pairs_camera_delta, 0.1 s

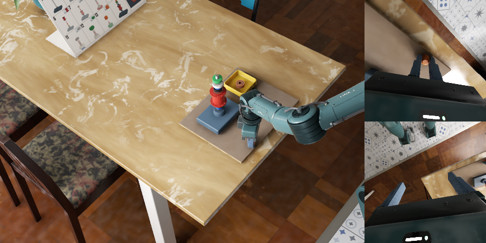R 617 -301 1723, 9 62 78, -79 52 -32, 110. L 235 66 1913, 9 62 78, -25 77 -58, 20. Camera 1573, -9 -62 -78

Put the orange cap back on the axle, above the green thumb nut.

L: position x=+0 y=-1 z=-1 grip=-20
